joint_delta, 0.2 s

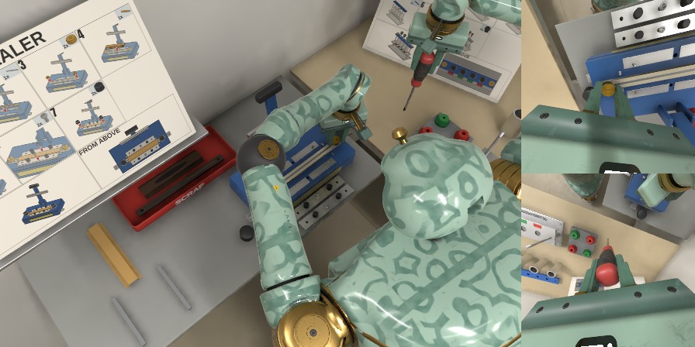R joints 153 61 -116 110 -106 128 -128, 409 -316 285, 0 0 -100, 78 63 0, 29. L joints 111 -14 -103 69 -103 95 -147, 451 -139 83, 0 0 -100, 33 95 0, 22. Torso joints 268. Base. Camera 1 392 1096, 41 -27 -87, -55 -83 1

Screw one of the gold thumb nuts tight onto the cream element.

R500500500499500500499472 L498500499500500499502515 B500500500
